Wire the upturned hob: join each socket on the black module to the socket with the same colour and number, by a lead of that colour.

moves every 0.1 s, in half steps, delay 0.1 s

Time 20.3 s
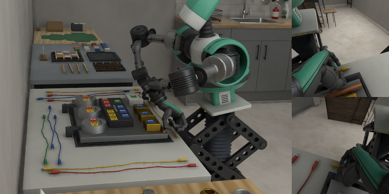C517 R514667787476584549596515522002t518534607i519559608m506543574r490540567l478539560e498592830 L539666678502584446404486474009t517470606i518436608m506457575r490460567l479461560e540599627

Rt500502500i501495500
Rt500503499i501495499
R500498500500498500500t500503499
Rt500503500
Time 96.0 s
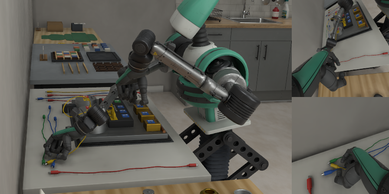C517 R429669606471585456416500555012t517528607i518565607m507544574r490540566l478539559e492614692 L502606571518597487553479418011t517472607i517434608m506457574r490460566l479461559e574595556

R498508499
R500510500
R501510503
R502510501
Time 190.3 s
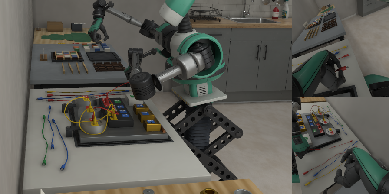C517 R450605840544590497443526422011t517528607i517566608m506543574r490540566l479539560e510590892 L497645797515599508545501411001t518466606i519444608m506455564r490457557l478458551e502614688

L445450418469464552500t501492496
L441462414464464549500r500499499
L438474410460464547500t501491496i501509495e496430491
L437484407458464544500e496436494
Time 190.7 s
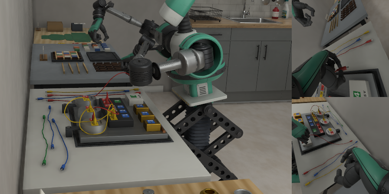C517 R450605840544590497443526422011t517528607i517566608m506543574r490540566l479539560e510590892 L483635778479596484567502425001t518465606i520444608m506455563r490457556l478458551e501600683

L437494407454464542500e496446504
L437504407451464538500e494458512
L436510409451464535500e492466516
L440522416458470526500e495480513
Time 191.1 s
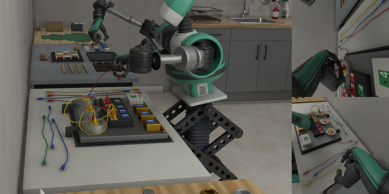C517 R450605840544590497443526422011t517528607i517566608m506543574r490540566l479539560e510590892 L470633757461576448583504444001t518465606i520444608m506455563r490457556l478458551e501590685

L449532427472480515500e505494491
L464534443485490508500
L480530465
L490522484t501492496i500507496
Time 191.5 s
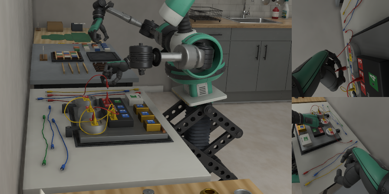C517 R449605840544590497443526422011t517528607i517566608m506543574r490540566l479539560e510590892 L460638743462561431589504454001t518465606i520444608m506455563r490457556l478458551e502590682

Lt501495498i500505498m500499499
Lt501496498i500504498m500499500
L500500500m500500501r500501501
hold
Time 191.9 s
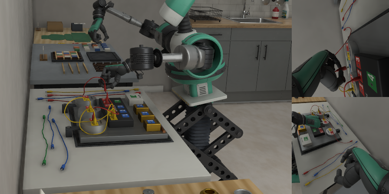C517 R449605840544590497443526422011t517528607i517566608m506543574r490540566l479539560e510590892 L460640742462561431589504454001t518466606i519444608m506455563r490457556l478458551e502591681

Ll501500501
hold
hold
hold
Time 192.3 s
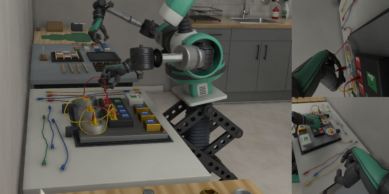C517 R450605840544590497443526422011t517528607i517566608m506543574r490540566l479539560e510590892 L459640742462561431589504454001t518466606i519444608m506455564r490458557l479458552e502591681

hold
hold
hold
L503520499495498506500
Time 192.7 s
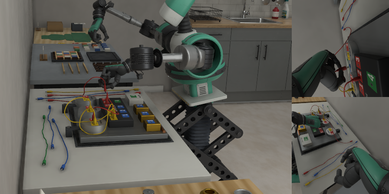C517 R450605840544590497443526422011t517528607i517566608m506543574r490540566l479539560e510590892 L460640742462561431589504454001t518466606i519444608m506455564r490457557l479458552e502591681

L503538499492498512500
L502540501492500512500
L502528501494500508500
L502520501
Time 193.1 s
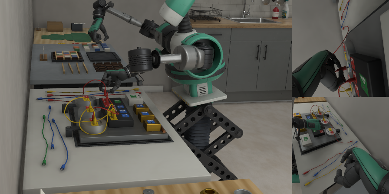C517 R449605840544590497443526422011t517528607i517566608m506543574r490540566l479539560e510590892 L460647742458555428589507454001t518466606i519444608m506455564r490457557l479458552e500594685

L500514500
L500510500
L500508500
hold
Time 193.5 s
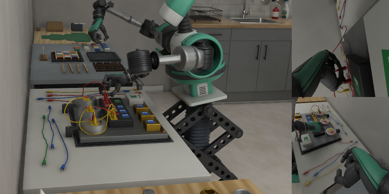C517 R450605840544590497443526422011t517528607i517566608m506543574r490540566l479539560e510590892 L460650742458554427589508455001t518465606i519444608m506455564r490457557l479458552e500596686

Lt501495498i501505497
Lt501494498i501506497l500500499
Li501507497m500500499r500499499
L501504498t502490496i502510495m501500500
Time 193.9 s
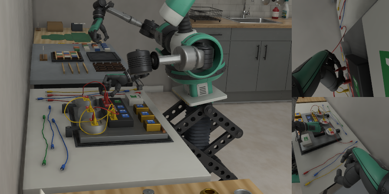C517 R450605840544590497443526422011t517528607i517566608m506543574r490540566l479539560e510590892 L460650742458554427589508455001t517465606i519444608m506455564r490457557l478458552e500596686

L500510500504500502500t503482490i504517489m500500501r500500501l500501501e500498500
L500516500507500504500t505474482i506524481r500501501
L498518499509500505500t505473481i506524480m499500500
L498522499511502505500i506525480m500500499r500500499l500499499
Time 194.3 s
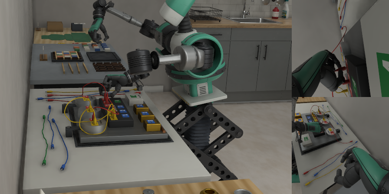C517 R450605840544590497443526422011t517528607i517566608m506543574r490540566l479539560e510590892 L460651742457555429589511455000t516465606i519444608m506455564r490458557l478459552e500596685

L498524499511502505500
L498522499509500505500t506473481
hold
hold
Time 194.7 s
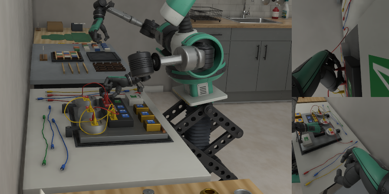C517 R450605840544590497442526422011t517528607i517566608m506543574r490540566l479539560e510590892 L460653742454558433588519456000t513464605i518443608m507455563r490457556l478458551e501598684

hold
L495522497
hold
L499510497
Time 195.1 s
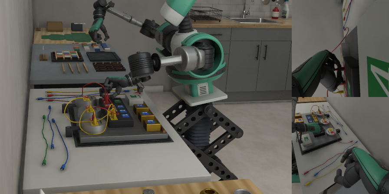C517 R450605840544590497442526422011t517528607i517566608m506543574r490540566l479539560e510590892 L460653742454558433588519456000t512464605i518444608m507455563r490457556l478458551e501598684

L501496498500500500500t509474482
L501494498t508481489i505519486m500500502r500500501l500501501
Lt505495497i501504495m500501507r500503503l501501503
Lt504506500i499492499m500501509r500501505l501502507
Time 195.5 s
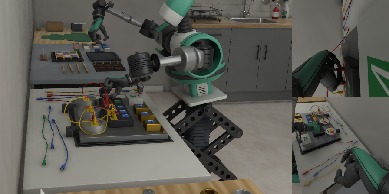C517 R449606840544590497443526422011t517528607i517566608m506543574r490540566l479539560e510590892 L460653742454559433588518456000t514464606i518444608m507455564r490458557l478459552e501598684

Lt504508501i499490500r500501505l501502506
Lt503509501i498490500m500500505r500500503
Lt501505501i499495500r500500502l500501502
Lt500501500i500499500r500500502l500500502
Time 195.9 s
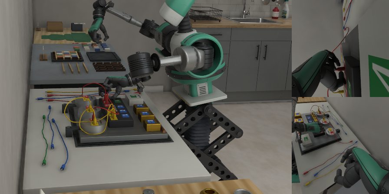C517 R450605840544590497443526422011t517528607i517566608m506543574r490540566l479539560e510590892 L460653742454558433588519456012t518472606i517434608m507457573r490459562l479461558e501598684

L501498503
L504492509i500501500r500500502
R498498499 L510484516i500501500r500500502
R493490492 L517468529501500498500
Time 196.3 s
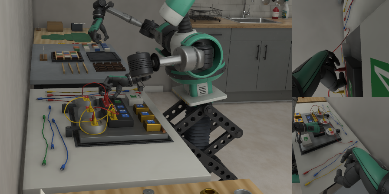C517 R449605840544590497443526422011t517528607i517566608m506543574r490540566l479539560e510590892 L461651744454558433588519456012t518472606i517434608m507457574r490459565l478461560e500598685

R483482480500502500500 L520452539e485486530
R461480458498512499500 L520436539506502492500e490478520
R440484438496526500500 L516426531512502486500e498476499
R428490425493546501500 L511414510518504482500e513474471
